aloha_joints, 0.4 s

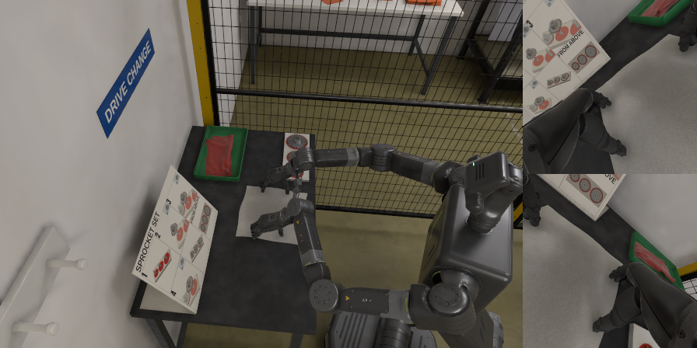R joints 67 28 -64 65 53 -56 18, 661 -168 864, 1 1 -100, 96 29 2, 90, tips 15 -6 124, 21 99 126, 4 99 125, -13 100 122, -27 96 106. L joints 62 8 -62 74 18 -88 69, 600 32 865, 1 0 -100, -96 -29 -1, 84, tips 14 3 125, 21 -95 127, 4 -98 125, -13 -95 121, -27 -96 106. Torso joints 294. Base. Camera 305 756 2073, 28 -61 -75, -90 -43 1
[1.073, 0.138, -1.081, 1.290, 0.318, -1.530, 1.204, 0.88, 0.014, 0.003, 0.125, 0.021, -0.095, 0.127, 0.004, -0.098, 0.125, -0.013, -0.095, 0.121, -0.027, -0.096, 0.106, 1.170, 0.480, -1.112, 1.137, 0.931, -0.976, 0.312, 0.94, 0.015, -0.006, 0.124, 0.021, 0.099, 0.126, 0.004, 0.099, 0.125, -0.013, 0.100, 0.122, -0.027, 0.096, 0.106, 0.294, 0.000, 0.000, 0.000]

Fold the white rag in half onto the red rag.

[1.073, 0.138, -1.084, 1.283, 0.313, -1.524, 1.205, 0.46, 0.016, -0.028, 0.126, 0.021, -0.082, 0.128, 0.004, -0.089, 0.125, -0.013, -0.093, 0.121, -0.027, -0.094, 0.107, 1.167, 0.475, -1.113, 1.125, 0.931, -0.969, 0.307, 0.64, 0.015, 0.010, 0.124, 0.021, 0.085, 0.125, 0.004, 0.083, 0.125, -0.012, 0.084, 0.122, -0.028, 0.079, 0.109, 0.293, 0.000, 0.000, 0.000]
